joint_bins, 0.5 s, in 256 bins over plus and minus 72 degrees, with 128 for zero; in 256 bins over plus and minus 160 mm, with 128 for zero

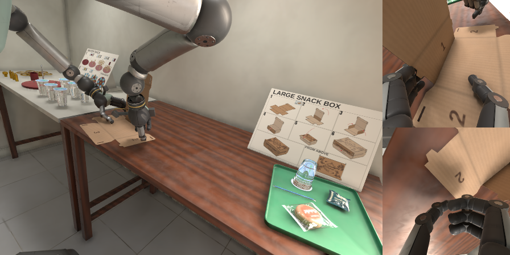R joints 80 37 -112 115 -56 -35 117, 475 -134 42, 32 7 -94, 68 67 29, 0, tips 0 0 145, 23 11 108, 0 11 108, -23 11 108. L joints 69 48 -120 82 6 29 129, 562 135 33, 23 -83 -50, -95 -8 -30, 90, tips 0 55 145, 23 -53 147, 0 -52 147, -23 -52 147. Torso joints 798. Base. Camera -26 -660 400, 78 49 -38, 57 -81 13

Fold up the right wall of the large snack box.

122 123 127 120 133 125 123 0 128 128 128 128 128 128 128 128 128 128 128 128 128 128 128 128 128 128 128 194 128 128 128 128 128 128 128 128 128 128 128 128 128 128 128 128
